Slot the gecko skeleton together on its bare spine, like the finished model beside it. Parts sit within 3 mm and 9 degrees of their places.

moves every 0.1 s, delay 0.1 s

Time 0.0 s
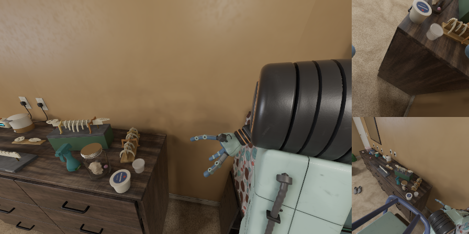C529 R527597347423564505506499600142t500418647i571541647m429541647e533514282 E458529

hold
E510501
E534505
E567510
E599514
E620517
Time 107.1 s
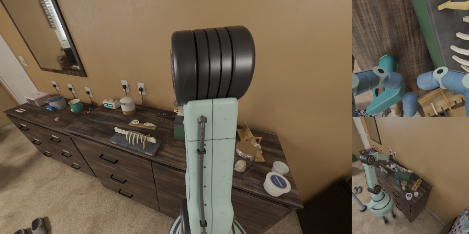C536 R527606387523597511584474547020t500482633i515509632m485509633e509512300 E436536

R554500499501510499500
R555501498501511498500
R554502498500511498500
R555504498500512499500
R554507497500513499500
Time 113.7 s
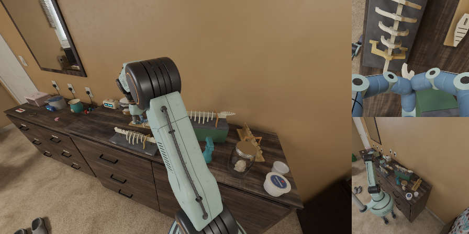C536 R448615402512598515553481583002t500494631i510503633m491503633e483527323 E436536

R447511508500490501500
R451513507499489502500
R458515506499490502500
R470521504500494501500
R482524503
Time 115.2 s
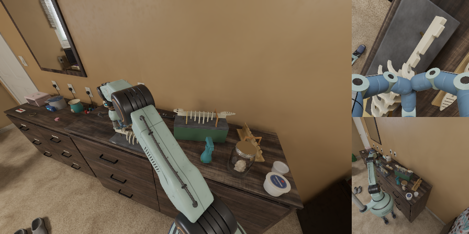C536 R416629407503600506534493594002t500494631i510503633m491503633e466549337 E436536

R501500500489500504500
R501500501490500504500
R501500501493499503500
R500501500
R500500500500500500500
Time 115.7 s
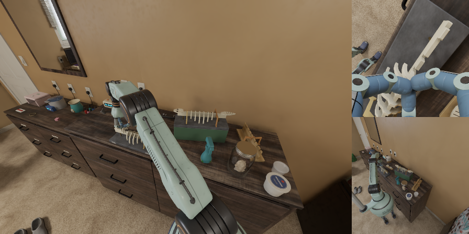C536 R416629407497600492533509594002t500494631i510503633m491503633e467555342 E436536

hold
R500500500
R500501500
R500502500499500500500
R500504500
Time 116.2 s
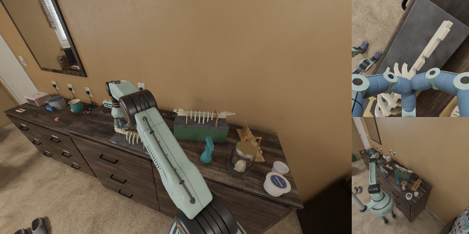C536 R416629407497600492533509594002t500494631i510503633m491503633e467555342 E436536

R500507501
R500509500
R500510500
R500510500
R500512500
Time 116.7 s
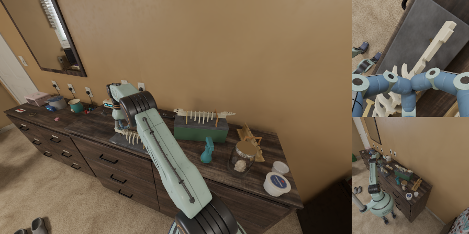C536 R416633407497600491533509594002t500494631i510503633m491503633e467556343 E436536

R500513500
R500512500
R500508500
hold
hold
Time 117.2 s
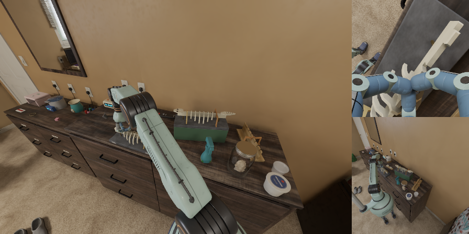C536 R416637407497600491533509594002t500494631i510503633m491503633e467557344 E436536

hold
Rt500501499i495498497m505498497
Rt500501500i499500500m501500500
Rt500498500i502501500m498501500
Rt500496500i504502500m496502500
Rt500491501i506504500m493505500
Rt500492501i504504500m493506500
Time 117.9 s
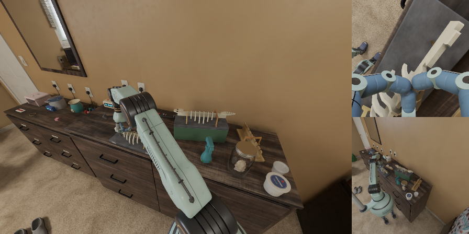C536 R416637407497600491533509594007t500491631i512505633m489504632e467557344 E436536

Rt500494501m493507501
Rt500497501
R500500500i500501500m495504502
R500498500
R502496505m497502503
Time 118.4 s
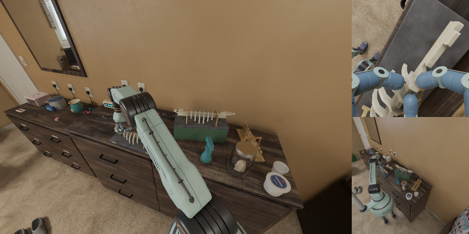C536 R416637407497600491533509594020t500483633i515508633m483510631e467557344 E436536

R505494514
R506499515m502498500
R503507509m504497499
R500510503
hold
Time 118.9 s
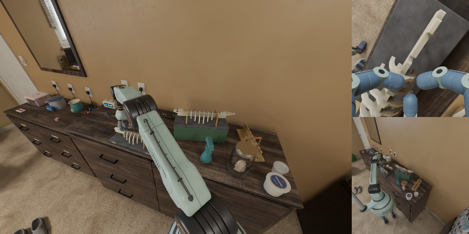C536 R417637412497600491533510594020t500483631i515508633m483510633e467561347 E436536

hold
Rt500498503
hold
R500497501t500498503
R501484500t500497504
R509472498501502499500t500498502
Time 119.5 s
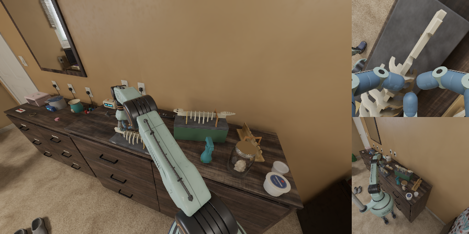C536 R418637412497600491533510594019t500483632i515508633m485509633e467562347 E436536

R524468494501504499500t500500499
R537472491500507499500
R546479489500509499500t500501499
R550484489501510499500
R550486488501510499500
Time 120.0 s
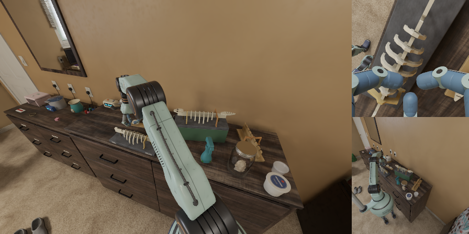C536 R432623408498600492543508590020t500482633i515508633m485509633e476544340 E436536

R551485488500510498500
R551486488500509498500
R551487489500509499500
R551487489500509499500
R551488489500509498500
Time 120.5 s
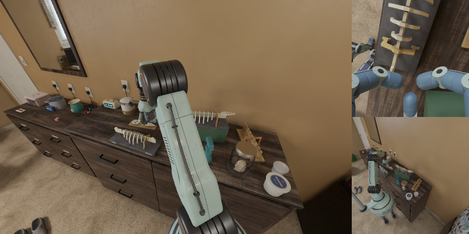C536 R460616402497600494558506581019t500482633i515508633m485509633e491528329 E436536

R551489488500509498500
R551489489500510498500
R551490489501511498500
R552491490501511498500
R552491490500510498500
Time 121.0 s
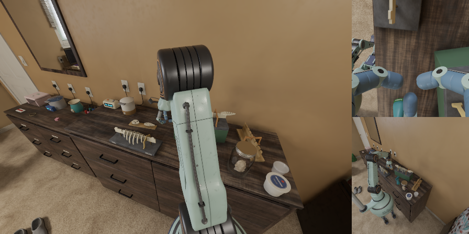C536 R488610396499600496572504569019t500482633i515508633m485509633e503519318 E436536

R552492490500510498500
R552493489500510499500
R552493489501510499500
R552493490501510498500
R553494491500510498500
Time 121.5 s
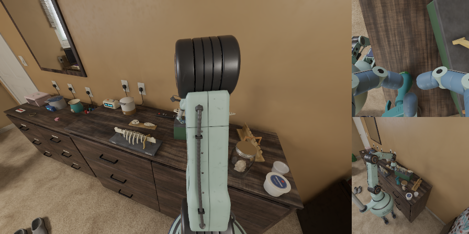C536 R516606390499600497584502554019t500482633i515508633m485509633e511515310 E436536

R553496492500510498500
R553499494500511498500
R553501495500511498500
R553503497501511498500
R553505499501510498500
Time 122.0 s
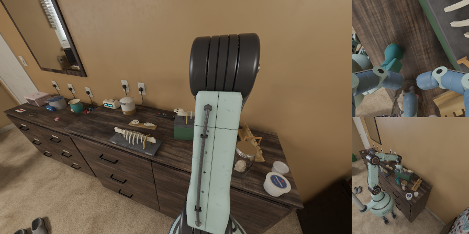C536 R545604386501600498593500536019t500482633i515508633m485509633e518514310 E436536

R553508501500509498500
R554511504501509498500
R552513506501509498500
R550515507501509498500
R549517508501509498500
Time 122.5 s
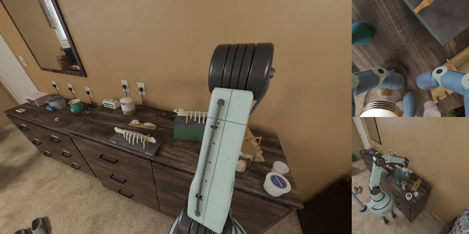C536 R574609387503600499598498518019t500482633i515508633m485509633e530519318 E436536

R549519509501509499500
R550520510501509499500
R549519511501509498500
R546521510501509498500
R541525509501509498500
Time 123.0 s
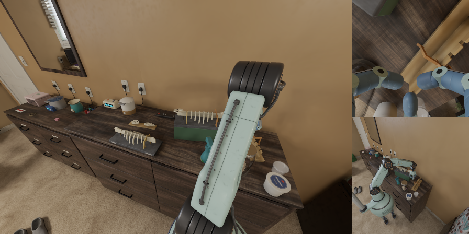C536 R604619392504600499600496499019t500482633i515508633m485509633e550532330 E436536

R532528507501506498500
R518530504500503499500
R507523501
R502512500
hold
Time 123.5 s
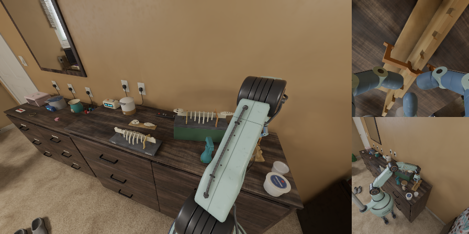C536 R616633394505600499599495491019t500482633i515508633m485509633e558541335 E436536

hold
hold
R499507501501499500500
R498513500t500505500i495498500m504497500
R499515500
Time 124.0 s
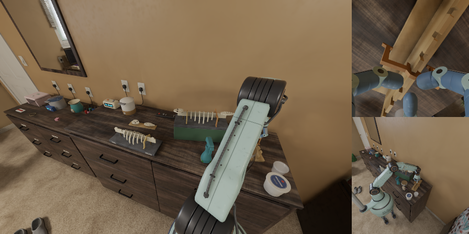C536 R616635395505600500600495492019t500482633i515508633m485509633e558541335 E436536

R500513500t500505500i495498500m505497500
R500508500t500505500i495497500m505498500
Rt500505500i496497500m505498500
Rt500505500i500499500m501500500
Ri500500499m500500499
